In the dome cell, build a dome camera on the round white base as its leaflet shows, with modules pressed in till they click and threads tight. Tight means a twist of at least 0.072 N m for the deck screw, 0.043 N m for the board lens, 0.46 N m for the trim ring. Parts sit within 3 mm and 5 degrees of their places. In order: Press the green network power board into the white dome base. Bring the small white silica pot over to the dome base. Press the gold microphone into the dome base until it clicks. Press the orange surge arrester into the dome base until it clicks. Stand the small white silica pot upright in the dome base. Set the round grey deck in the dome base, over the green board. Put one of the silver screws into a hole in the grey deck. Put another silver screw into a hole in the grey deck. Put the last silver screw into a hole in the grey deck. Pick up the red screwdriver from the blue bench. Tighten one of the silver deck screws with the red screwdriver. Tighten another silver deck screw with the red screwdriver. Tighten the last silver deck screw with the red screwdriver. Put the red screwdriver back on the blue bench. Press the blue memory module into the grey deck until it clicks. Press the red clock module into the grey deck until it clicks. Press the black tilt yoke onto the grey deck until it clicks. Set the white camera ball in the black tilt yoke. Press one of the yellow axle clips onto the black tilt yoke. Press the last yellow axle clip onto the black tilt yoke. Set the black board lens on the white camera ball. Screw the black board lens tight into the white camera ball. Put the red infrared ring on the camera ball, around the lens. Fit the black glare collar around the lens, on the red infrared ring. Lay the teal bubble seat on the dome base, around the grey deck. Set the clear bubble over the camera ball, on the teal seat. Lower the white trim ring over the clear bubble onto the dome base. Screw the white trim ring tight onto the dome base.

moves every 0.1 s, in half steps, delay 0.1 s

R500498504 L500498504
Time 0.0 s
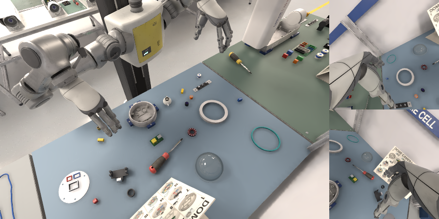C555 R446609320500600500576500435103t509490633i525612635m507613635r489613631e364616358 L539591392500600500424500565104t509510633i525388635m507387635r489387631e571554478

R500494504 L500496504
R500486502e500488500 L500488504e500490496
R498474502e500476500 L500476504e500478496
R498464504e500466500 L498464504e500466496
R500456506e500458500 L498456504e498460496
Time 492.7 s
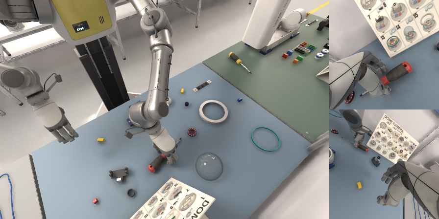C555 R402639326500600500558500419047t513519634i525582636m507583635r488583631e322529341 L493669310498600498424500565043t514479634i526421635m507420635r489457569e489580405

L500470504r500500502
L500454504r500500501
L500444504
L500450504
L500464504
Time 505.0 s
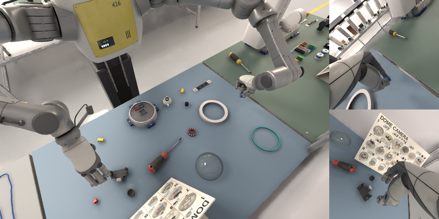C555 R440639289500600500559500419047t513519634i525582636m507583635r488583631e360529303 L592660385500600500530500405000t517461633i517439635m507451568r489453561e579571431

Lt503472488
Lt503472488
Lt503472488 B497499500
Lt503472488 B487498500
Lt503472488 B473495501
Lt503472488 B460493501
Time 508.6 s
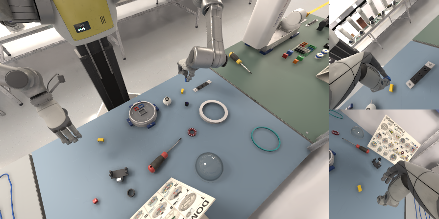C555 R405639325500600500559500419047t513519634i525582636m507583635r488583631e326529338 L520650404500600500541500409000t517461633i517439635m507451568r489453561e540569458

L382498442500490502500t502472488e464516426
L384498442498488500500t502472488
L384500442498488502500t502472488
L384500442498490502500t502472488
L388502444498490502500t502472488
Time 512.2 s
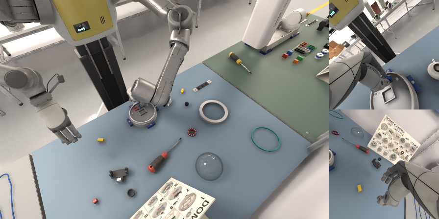C555 R405639325500600500559500419047t513519634i525582636m507583635r488583631e326529338 L463662375499600500557500418000t517461634i517440635m507451568r489453561e513586421

Lt501471488
Lt501471488
Lt501471488
L502502504t501471487
L500500504t501471487
L500500506t501471487
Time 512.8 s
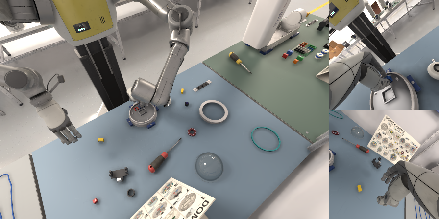C555 R405639325500600500559500419047t513519634i525582636m507583635r488583631e326529338 L463662375499600500557500418000t517462634i517440635m507451568r489453561e513586421

L500502506t501471487
L500502506t501471487
L498502506t501471487
Lt501471487i505528486
L500502506t501471487
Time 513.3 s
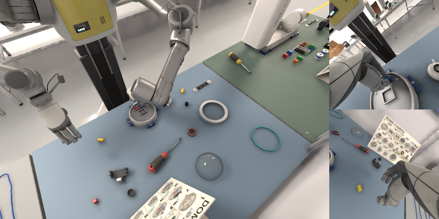C555 R405639325500600500559500419047t513519634i525582636m507583635r488583631e326529338 L463661375500600500557500418000t517462634i518440635m507451568r489453561e514585422

Lt501471487i505527486
Lt501471487
Lt501471487
Lt501471487
Lt501471487
L500502504t501471487
L502502504t502471487
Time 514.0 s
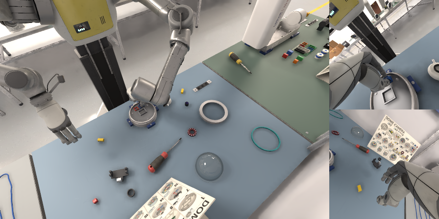C555 R405639325500600500559500419047t513519634i525582636m507583635r488583631e325529338 L463661375499600500557500418000t517462634i518440635m507451568r489453561e514585422

L502502502t502471487
L502502502t502471487
L504502500t502471487
Lt502471487
Lt501471488i505528486
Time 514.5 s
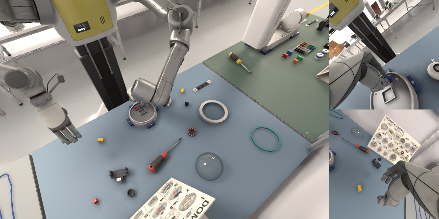C555 R405639325500600500559500419047t513519634i525582636m507583635r488583631e326529338 L463661375499600500557500418000t517461633i518440635m507451568r489453561e513586421

Lt501472488
Lt501472488
Lt501471488
Lt501471488
L500502502t501471488
Lt501471488
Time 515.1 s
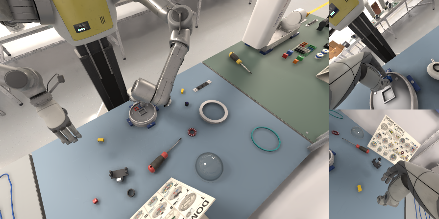C555 R405639325500600500559500419047t513519634i525582636m507583635r488583631e326529338 L463661375499600500557501418000t517461634i517440635m507451568r489453561e513586421

Lt501471487
L500500504t501471487
Lt501471487
L498502504t501471487
L498502506t501471487
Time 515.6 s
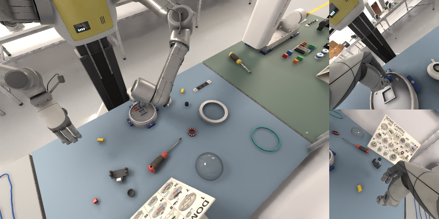C555 R405639325500600500559500419047t513519634i525582636m507583635r488583631e326529338 L463661375499600500557500418000t517461634i517440635m507451568r489453561e513586421

Lt501471487
L498500506t501471487
Lt501471487
L498502506t501471487
Lt501471487
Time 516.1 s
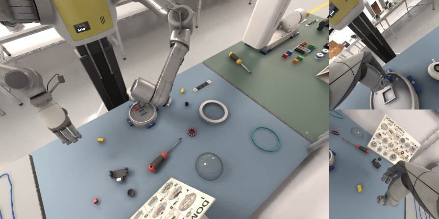C555 R405639325500600500559500419047t513519634i525582636m507583635r488583631e325529338 L463661375500600500557500418000t517462634i518440635m507451567r489453561e513585421

Lt501471487
Lt501471487
L500500506t501471487
L502500508t501471487
Lt501471487
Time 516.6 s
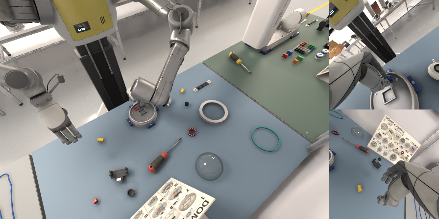C555 R405639325500600500559500419047t513519634i525582636m507583635r488583631e325529338 L463661375500600500557500418000t517462634i518440635m507451567r489453561e514585421

L502502506t501471487
L502502504t501471487
L502502504t501471487
L502502502t501471487
Lt501471487
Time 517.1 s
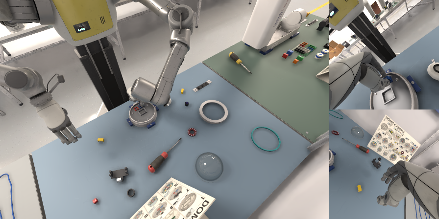C555 R405639325500600500559500419047t513519634i525582636m507583635r488583631e325529338 L463661375499600500557500418000t517462633i518440635m507451567r489453561e514585422

L504502502t501470487
L504502502t501471487
Lt501471487
L502502502t501471487
Lt501471487
Lt501471487
Lt501471487
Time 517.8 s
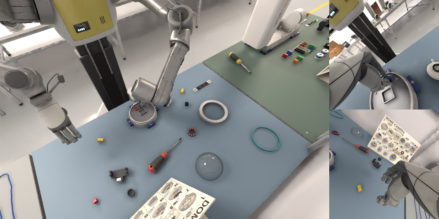C555 R405639325500600500559500419047t513519634i525582636m507583635r488583631e326529338 L463661375499600500557501418000t517461633i517440635m507451567r489453561e513586421

Lt501471487
L504502502t501471487
L504502504t501471487
Lt501471487
L502502504t501471487
L500502506t501471487
Lt501471487
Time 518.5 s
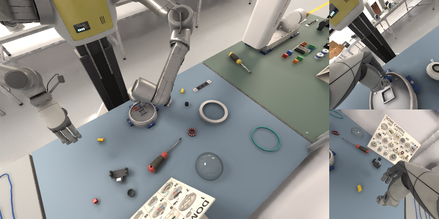C555 R405639325500600500559500419047t513519634i525582636m507583635r488583631e326529338 L463661375499600500557501418000t517462633i517440635m507451567r489453561e514586422

L500502506t501471487
L500502506t501471487
L500502508t501471487
Lt501471487
Lt501471487
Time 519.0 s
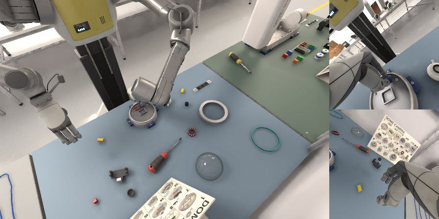C555 R405639325500600500559500419047t513519634i525582636m507583635r488583631e326529338 L463661376499600500557500418000t517462633i518440635m507451567r489453561e514585422

Lt501471487
Lt501471487
Lt501471487
L498502504t501471487
L494502502t501471487
L494502500t501471487
Lt501471488
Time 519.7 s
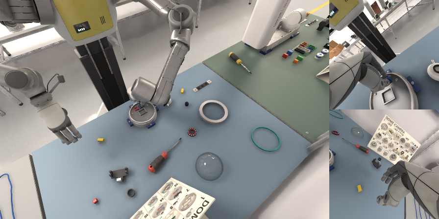C555 R405639325500600500559500419047t513519634i525582636m507583635r488583631e326529338 L463661376500600500557500418000t517462633i518440635m507451567r489453561e514585422

Lt501470487
L498502502t501471487
L500500500t501471487
Lt501470487
L502498500t501470487
